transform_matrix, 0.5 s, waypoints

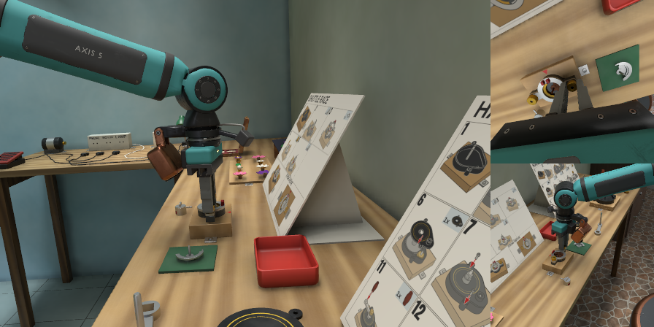R 545 365 65, 0 0 -100, 11 -99 0, 18. Camera 776 -276 284, -23 95 -20, 97 22 -5
matrix: 0.994 0.106 0.002 0.545 0.106 -0.994 -0.001 0.365 0.002 0.001 -1.000 0.065; gripper: 0.018

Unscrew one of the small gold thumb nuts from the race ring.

matrix: 0.997 0.072 0.000 0.545 0.072 -0.997 -0.002 0.365 0.000 0.002 -1.000 0.065; gripper: 0.033
